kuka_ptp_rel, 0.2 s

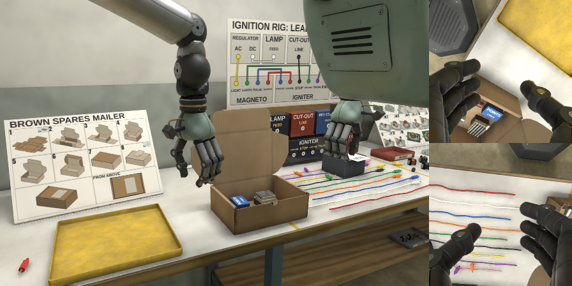R joints 100 51 -118 132 -71 -8 67, 375 -233 178, -1 0 -100, -18 98 0, 45, tips 0 -32 145, 23 31 147, 0 31 147, -23 31 147. L joints 100 46 -118 128 -69 -8 19, 394 212 173, 1 0 -100, 86 50 1, 46, tips 0 33 145, 23 -32 147, 0 -31 147, -23 -31 147. Torso joints 841. Base. Camera -224 429 416, 89 -38 -25, -40 -92 -1

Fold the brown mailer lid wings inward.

R: PTP_REL {A1 0.72, A2 -1.22, A3 0.72, A4 -0.84, A5 -0.45, A6 1.49, A7 -5.45}
R: GRIP(36.4)
R: SET_thumb({thumb_x 0.0, thumb_y 4.7, thumb_z 0.0})
R: SET_index({index_x 0.0, index_y -4.7, index_z 0.1})
R: SET_middle({middle_x 0.0, middle_y -4.7, middle_z 0.1})
R: SET_ring({ring_x 0.0, ring_y -5.8, ring_z 0.0})
L: PTP_REL {A1 0.92, A2 -0.36, A3 0.52, A4 -0.62, A5 -0.44, A6 1.50, A7 -3.63}
L: GRIP(37.7)
L: SET_thumb({thumb_x 0.0, thumb_y -5.7, thumb_z 0.0})
L: SET_index({index_x 0.0, index_y 4.8, index_z 0.1})
L: SET_middle({middle_x 0.0, middle_y 4.5, middle_z 0.1})
L: SET_ring({ring_x 0.0, ring_y 4.5, ring_z 0.1})
